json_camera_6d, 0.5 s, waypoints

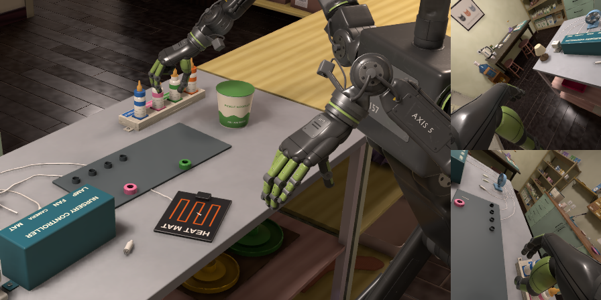R -149 -167 2016, -18 86 48, -95 -3 -30, 43, tips 15 18 124, 24 76 125, 6 76 126, -10 40 66, -22 40 59. L 122 64 1247, -4 87 49, 90 -18 39, 96, tips 15 12 123, 21 -106 124, 4 -106 125, -13 -107 122, -28 -104 102. Base. Camera 1840, 4 -87 -48
{"right": {"position": [-0.149, -0.167, 2.016], "rotation": [0.245, 0.511, -0.824, -0.953, -0.027, -0.301], "gripper": 0.043, "thumb": [0.015, 0.018, 0.124], "index": [0.024, 0.076, 0.125], "middle": [0.006, 0.076, 0.126], "ring": [-0.010, 0.040, 0.066], "little": [-0.022, 0.040, 0.059]}, "left": {"position": [0.122, 0.064, 1.247], "rotation": [-0.426, -0.453, 0.783, 0.904, -0.179, 0.389], "gripper": 0.096, "thumb": [0.015, 0.012, 0.123], "index": [0.021, -0.106, 0.124], "middle": [0.004, -0.106, 0.125], "ring": [-0.013, -0.107, 0.122], "little": [-0.028, -0.104, 0.102]}, "base": [0.000, 0.000, 0.000]}

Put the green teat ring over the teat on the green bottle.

{"right": {"position": [-0.170, -0.066, 1.917], "rotation": [0.360, 0.542, -0.759, -0.904, 0.001, -0.428], "gripper": 0.044, "thumb": [0.014, 0.018, 0.124], "index": [0.024, 0.077, 0.125], "middle": [0.006, 0.077, 0.126], "ring": [-0.010, 0.040, 0.066], "little": [-0.021, 0.040, 0.059]}, "left": {"position": [0.122, 0.064, 1.247], "rotation": [-0.426, -0.453, 0.783, 0.904, -0.178, 0.389], "gripper": 0.096, "thumb": [0.015, 0.012, 0.123], "index": [0.021, -0.106, 0.124], "middle": [0.004, -0.106, 0.125], "ring": [-0.013, -0.107, 0.122], "little": [-0.028, -0.104, 0.102]}, "base": [0.000, 0.000, 0.000]}
